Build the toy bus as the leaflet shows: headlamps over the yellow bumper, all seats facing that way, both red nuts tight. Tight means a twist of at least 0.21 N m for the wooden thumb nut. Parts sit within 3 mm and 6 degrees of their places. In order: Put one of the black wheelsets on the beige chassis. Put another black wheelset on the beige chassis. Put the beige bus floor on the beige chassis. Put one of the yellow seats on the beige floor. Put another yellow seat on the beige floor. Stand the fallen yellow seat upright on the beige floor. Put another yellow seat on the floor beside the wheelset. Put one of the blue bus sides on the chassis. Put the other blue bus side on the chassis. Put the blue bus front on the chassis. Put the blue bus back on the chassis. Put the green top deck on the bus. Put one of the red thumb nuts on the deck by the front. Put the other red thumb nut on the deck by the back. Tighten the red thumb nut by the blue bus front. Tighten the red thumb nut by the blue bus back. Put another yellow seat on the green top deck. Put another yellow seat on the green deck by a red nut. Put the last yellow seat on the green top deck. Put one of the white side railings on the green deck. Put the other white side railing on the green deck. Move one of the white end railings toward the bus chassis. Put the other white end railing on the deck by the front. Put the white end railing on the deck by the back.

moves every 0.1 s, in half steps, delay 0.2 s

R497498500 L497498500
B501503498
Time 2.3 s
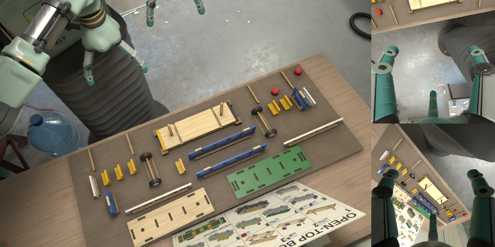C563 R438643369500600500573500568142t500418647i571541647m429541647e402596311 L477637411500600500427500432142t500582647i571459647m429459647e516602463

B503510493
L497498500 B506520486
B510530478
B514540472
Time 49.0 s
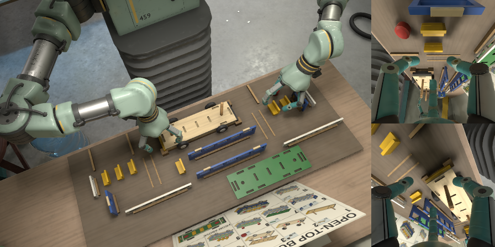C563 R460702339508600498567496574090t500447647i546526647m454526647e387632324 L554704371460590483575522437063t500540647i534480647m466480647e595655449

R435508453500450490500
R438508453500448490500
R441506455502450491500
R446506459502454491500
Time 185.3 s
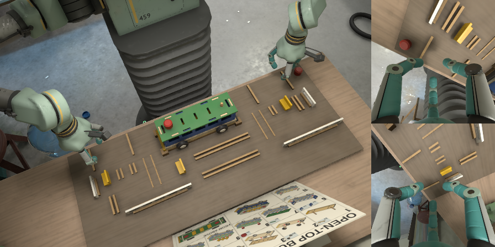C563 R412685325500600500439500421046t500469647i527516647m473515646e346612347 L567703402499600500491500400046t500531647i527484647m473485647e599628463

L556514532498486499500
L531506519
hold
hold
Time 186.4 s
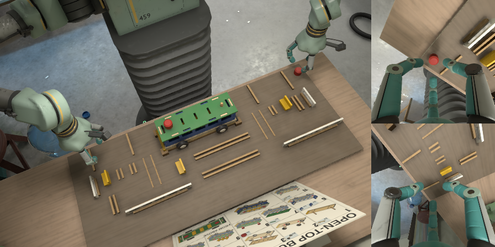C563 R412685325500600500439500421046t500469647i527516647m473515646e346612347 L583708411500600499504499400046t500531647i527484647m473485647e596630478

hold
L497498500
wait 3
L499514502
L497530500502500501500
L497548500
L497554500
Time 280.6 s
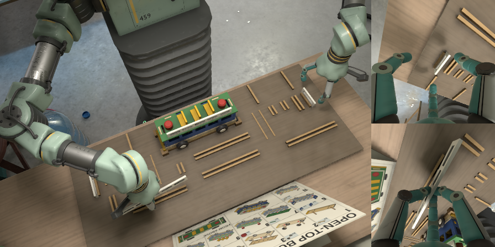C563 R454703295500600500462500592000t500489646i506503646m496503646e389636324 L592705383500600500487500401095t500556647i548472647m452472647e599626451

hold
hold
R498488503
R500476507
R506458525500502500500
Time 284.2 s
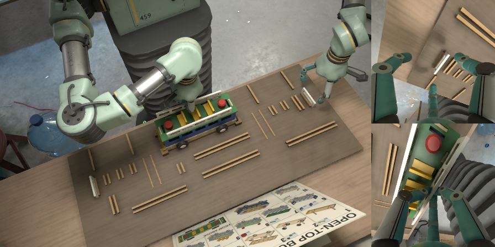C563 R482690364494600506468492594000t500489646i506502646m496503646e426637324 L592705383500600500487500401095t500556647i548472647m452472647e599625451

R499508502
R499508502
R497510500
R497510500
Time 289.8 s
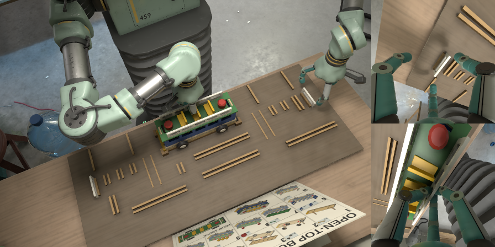C563 R483694364497600506466493594001t500490645i508504647m495504647e425640325 L592709383500600500486500401095t500556647i548472647m452472647e599627450

Rt500485502i511506500m488506500 L496520502
Rt500483503i511506500m489505500
Rt500482504i505503500m495502500
Rt500482505i501501500
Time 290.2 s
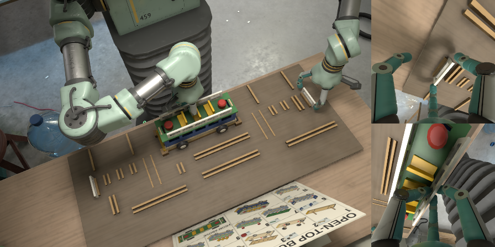C563 R483695365497600506466493594014t500486643i514508646m487508646e425640325 L592716383500600500486500401095t500556647i548472647m452472647e599630448

Rt500482506i499500501
Rt500482506
Rt500481507
Rt500480507
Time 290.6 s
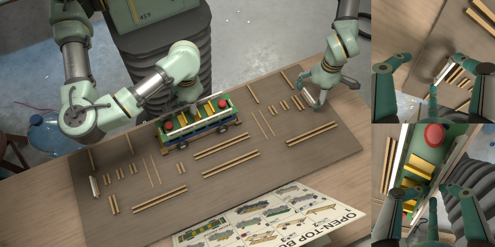C563 R483694365497600506466493594025t500481643i519511646m482510646e425640325 L591716383500600499487499401095t500556647i548472647m452472647e599630448

Rt500479507 L498498499
Rt500478507
Rt500478507 L500498497503500500500
Rt500477507
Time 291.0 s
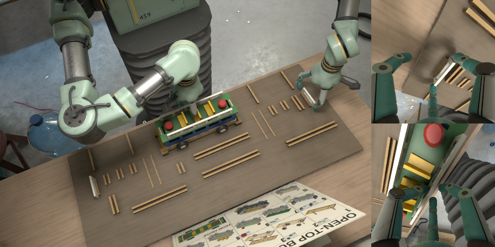C563 R483694365497600506466493594026t500480644i519511647m482510646e425640325 L591716383500600499487499401095t500556647i548472647m452472647e599630448

hold
L498498499500500500500
hold
hold
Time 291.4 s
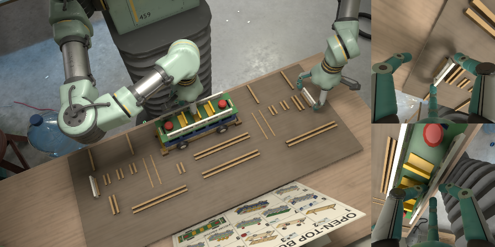C563 R483693365497600506466493594026t500479645i519511647m482510646e425640325 L592716383500600501487501401095t500556647i548472647m452472647e599630447

Rt500477505
hold
hold
R500506493t500475505i501501500m498501501 Lt500499500
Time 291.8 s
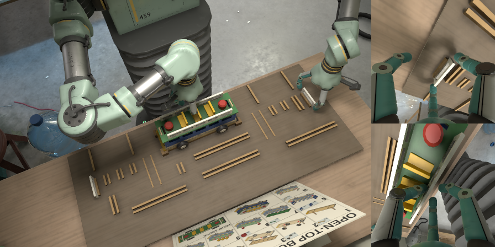C563 R483693365497600506466494594027t500478646i519510647m482510646e425640324 L591716383500600500487500401095t500556647i548472647m452472647e599630447

R500490493t500465503i509505500m491505501 Lt500495500i492505500m507504500
R499470492500500500500t500454499i516509499m484509500 Li491505500m509505500
R485440484500498500500t500444495i521512500m479513500 Lt500496500i496502500m504502500
R466422472500494500500t500446492i523514500m477514500 Lt500496500i496502500m504502500
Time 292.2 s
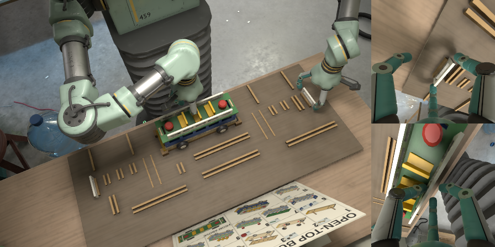C563 R483693365497600506466494594032t500476646i520512647m480512647e425640324 L591716383500600500487500401093t500554647i547473647m453473647e599630447

R436428449500490500500t500458492 Lt500499500
R408452433500484500500t500479495e385458486 Lt500495500i492505499m509505499
R387482424498480499500t500518505e360478492 Lt500491499i488508497m514509497e499494494
R379506421498478499500t500529507 L496496505t500489499i487508497m515509497
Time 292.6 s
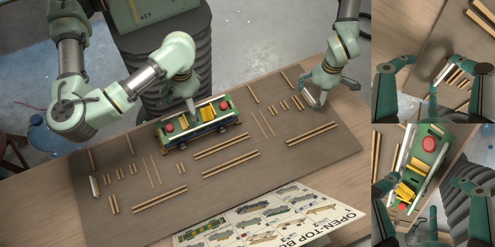C563 R480683361497600505464494593108t500417641i545526647m455526647e421632323 L592717383500600500486500401081t500550647i540476647m458475647e599630447

R378520420497478500500t500526506 Lt500486498i488507497m516511496
R380530420497478500500t500513502 Lt500488499i495502500m512510498
R380532420497478500500 Lt500491499i502499501m508509498
R380534420497476498500 L499496502t500493499i506496502m505509499
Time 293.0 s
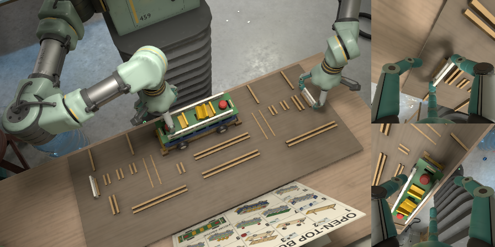C563 R462682349498600504453495588099t500439646i548528647m452528647e398629322 L591716383500600500487500401067t500549647i527485644m462475646e599629447

R379532418497478498500 L499488502t500495500i507496502m504508500
R379532418497478498500 L498474503t500496500i506496502m503507500
R379532418497478498500 L494448501i505497501m503506500
R380534417497478498500 L486428499t500497500m503505499
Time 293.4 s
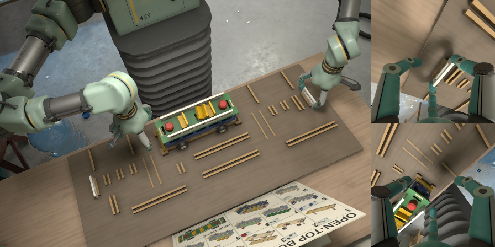C563 R442688334498600503442497581096t500444647i548528647m452528647e370629330 L592716383500600500487500401072t500549647i531482646m460476647e599629448

R380534417498476499500 L452420491501500498500t500496500m504505499
R379534418498478499500 L415424486t500494499i498501499m507507498
R379534418498478499500 L383436479t500491499i494504498m510509498
R380536420497478498500 L367446477502500497500t500490499i493504498m511510498
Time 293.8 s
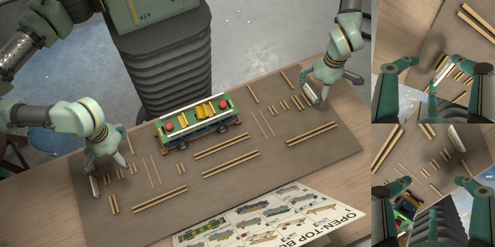C563 R423694321499600502432498574096t500444647i548528647m452528647e354629339 L588706382500600500487500401075t500550647i535480646m460476647e599625448

R390538424496478499500 L361454475t500491499i496502499m509510498
R404540435496482499500 L360458477502500497500t500493499i501500500m506509499e480474404
R429536454497486500500 L360458477t500495499i504498501m503508499
R455530471 L360460477501500498500t500496500i505497502m502507500
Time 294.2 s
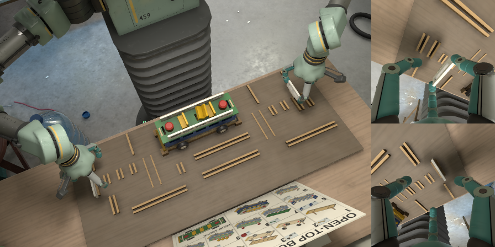C563 R407699310500600501425499566096t500444647i548528647m452528647e347630345 L571698379502600501487501401069t500549647i529483645m462475646e598622441

R476518485 L358460478501500498500i505497501m502506500
L358462478501500498500t500496500m503505500
L363464479501500498500t500494500i500500499m506506499
L370470479501500498500t500492499i496503499m509509498
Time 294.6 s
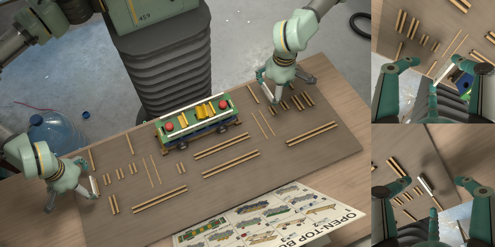C563 R398705303500600500421500562096t500444647i548528647m452528647e344631347 L549692374503600502487502401074t500550647i533481646m460476647e593618425

L388482483t500490499i493504499m512510498
L408496486501500498500m511510498
L439508491t500492499i498501500m508510499
L467516497t500494499i503498500m504509499
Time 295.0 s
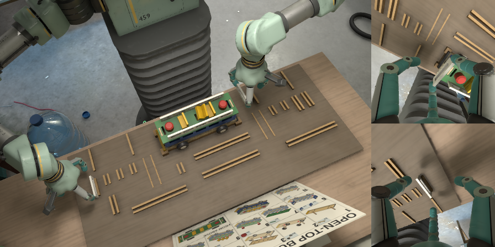C563 R397705303500600500421500562096t500444647i548528647m452528647e344632347 L526687370505600502487503401070t500549647i530483645m462475647e582616403

Lt500495500i505497501m502508500
Lt500496500i505497501m502506499
L500502503t500496500i504498501
hold
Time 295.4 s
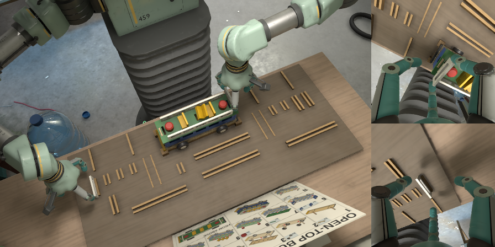C563 R397705303500600500421500562096t500444647i548528647m452528647e344632347 L520689369506600503487504401071t500549646i531482645m461475647e579618399

R500498503 Lt500493499i498501500m507508499
Lt500492499i495502499m509509499
Lt500491499i495503499
Lt500493499i498501499
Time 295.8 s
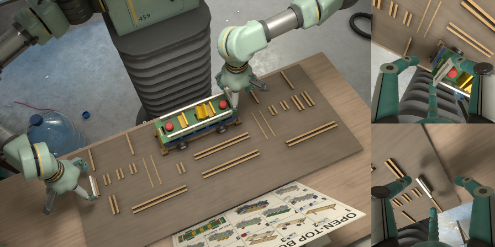C563 R397705303500600500421500562096t500444647i548528647m452528647e344632347 L520690369505600503487504401074t500549647i534480646m460476647e579618399

R502496504 L504498505t500494499i502499500m505508499
R505496504 Lt500496500i504498501m503507500
L504498505i505497501m502506499
R505496504 Lt500497500m502505500
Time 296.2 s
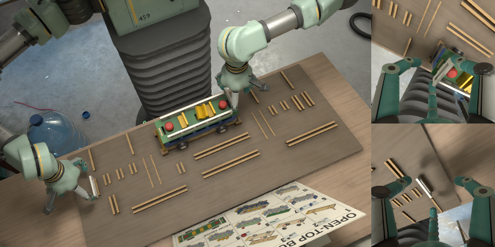C563 R397705303500600500421500562096t500444647i548528647m452528647e344632347 L520690369505600503487503401071t500549646i530482645m461475647e579618399

L502498504t500495500i501500500m504506499
Lt500492499i496502499m509508498
Lt500489499i492504499m512511498
Lt500490499i494504499m511510498
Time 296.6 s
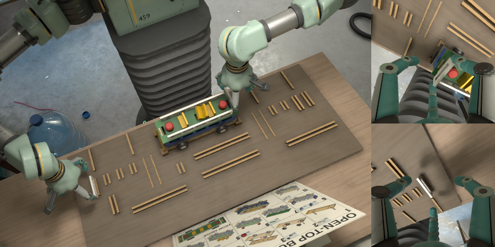C563 R398705303500600500421500562096t500444647i548528647m452528647e345632347 L521690370505600503487504401075t500549647i535480646m460476647e579618399

L500500503t500493499i499501500m507510499
L494502501t500494499i503498500m504509499
L490506500t500495500i505497501m502507500
L488508499t500496500i505497501m502506500
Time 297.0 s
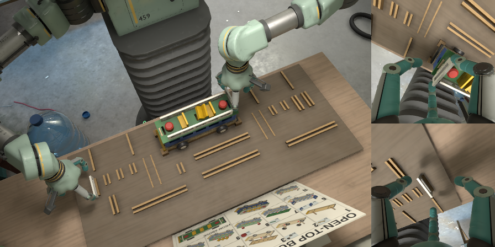C563 R398705303500600500421500562096t500444647i548528647m452528647e345632347 L521690370505600503487504401069t500549647i529484645m462475647e579618399

L490510500t500497500i504498501
L491510498m504506499
L491510498500502500500t500499500i502499500m504506499
L493510500
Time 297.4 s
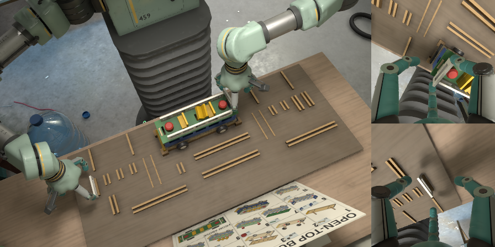C563 R398705303500600500421500561096t500444647i548528647m452528647e345632347 L520691370505600503488503401074t500547646i534480646m459474647e579619398

L493512500
L493514500m506506499
L493514500t500499500i499501500m507507499
Li498501500
